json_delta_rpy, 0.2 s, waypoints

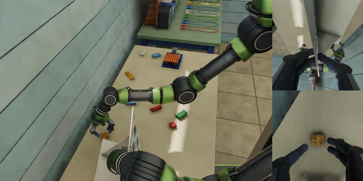R 750 -125 792, -1 -1 -100, -87 -50 1, 45, tips 0 -31 145, 12 31 146, -12 31 146. L 588 193 1068, -6 -57 -82, 99 -15 3, 0, tips 0 6 144, 12 -10 146, -12 -6 146. Base. Camera 531 580 1724, 4 -74 -67, -100 -1 -4

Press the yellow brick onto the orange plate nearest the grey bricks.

{"right": {"position": {"x": 0.2, "y": -0.5, "z": -4.9}, "rotation": {"roll": 0.4, "pitch": -0.4, "yaw": 0.1}, "thumb": {"thumb_x": 0.0, "thumb_y": 0.6, "thumb_z": -0.5}, "index": {"index_x": 0.0, "index_y": -0.7, "index_z": -0.1}, "middle": {"middle_x": 0.0, "middle_y": -0.5, "middle_z": -0.1}}, "left": {"position": {"x": -0.1, "y": -0.1, "z": 0.9}, "rotation": {"roll": 0.1, "pitch": -0.1, "yaw": 0.0}, "thumb": {"thumb_x": 0.0, "thumb_y": -17.5, "thumb_z": -9.3}, "index": {"index_x": 0.0, "index_y": 14.9, "index_z": -7.0}, "middle": {"middle_x": 0.0, "middle_y": 16.9, "middle_z": -8.9}}, "base": {"forward": 0.0, "left": -0.2, "turn_left": 0.0}}
